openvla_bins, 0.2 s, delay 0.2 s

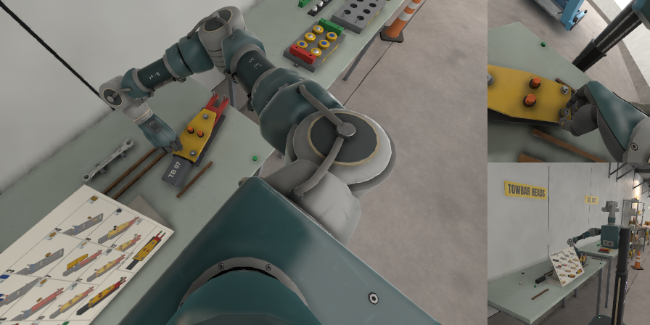R -245 -64 633, 1 36 93, 74 63 -25, 13, tips 15 27 125, 15 67 125, 6 43 74, -10 40 66, -21 39 59. Base. Head -49 69. Camera 637, 0 -36 -93

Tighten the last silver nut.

127 128 128 128 100 56 35 128 128 128 128 128 128 128 128 128 128 128 128 128 128 128 128 128 128 128 128
